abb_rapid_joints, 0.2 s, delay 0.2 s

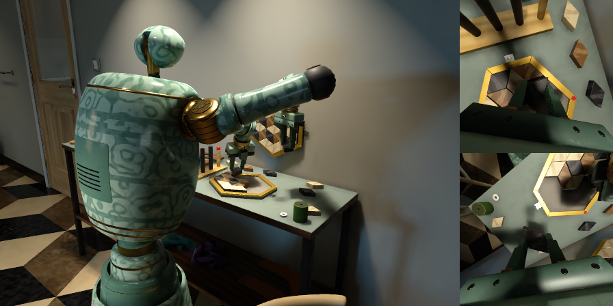R joints 134 49 -120 106 -101 96 -139, 503 -260 967, 0 0 -100, 34 94 0, 37. L joints 99 -5 -104 79 115 -115 4, 501 -23 823, 19 32 -93, 87 -50 0, 37. Torso joints 235. Base. Camera -583 -883 1305, 74 61 -29, 64 -77 0
T_ROB_R: MoveAbsJ [133.6,48.9,-119.5,105.7,-101.1,95.9,-139.4], vmax, fine, tool0;
T_ROB_R: g_MoveTo 37.3;
T_ROB_L: MoveAbsJ [99.1,-5.2,-104.1,78.7,114.6,-115.0,3.9], vmax, fine, tool0;
T_ROB_L: g_MoveTo 37.1;
Set_torso [235.2];
Set_base [0.0,0.0,0.0];

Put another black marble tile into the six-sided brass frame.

T_ROB_R: g_MoveTo 29.2;
T_ROB_L: MoveAbsJ [98.7,-5.2,-104.2,78.2,114.3,-114.8,3.8], vmax, fine, tool0;
T_ROB_L: g_MoveTo 27.2;
